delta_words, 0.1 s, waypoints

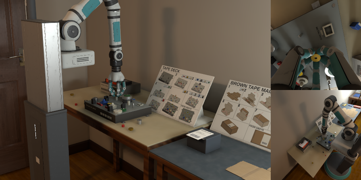R -118 594 2078, 0 100 0, 79 0 -62, 20, tips 0 -17 147, 17 -6 147, 10 14 146, -10 16 146, -17 -5 146. Base. Camera 1484, 0 26 96, 100 0 0

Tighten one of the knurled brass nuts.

R up 1 near 1 cw 27 close 15t500510494i486505492m493490494r507488493l513504493 B500500500
